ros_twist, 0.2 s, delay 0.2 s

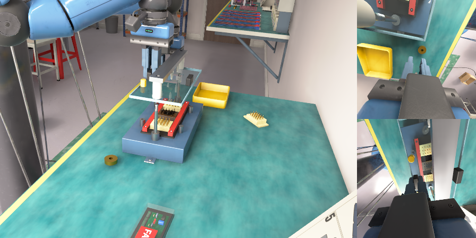R 313 31 162, 0 0 -100, 100 3 0, 11. L 295 226 91, 0 0 -100, -100 -3 0, 21. Base. Camera 565 -693 425, -21 87 -45, 96 26 6

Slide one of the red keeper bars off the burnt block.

right_twist: {linear: {x: 0.008, y: -0.112, z: -0.004}, angular: {x: 0.00, y: 0.00, z: 0.00}}
right_gripper: {position: 0.000}
left_twist: {linear: {x: 0.004, y: -0.014, z: -0.002}, angular: {x: 0.00, y: 0.00, z: 0.00}}
left_gripper: {position: 0.021}
cmd_vel: {linear: {x: 0.000, y: 0.000}, angular: {z: 0.00}}
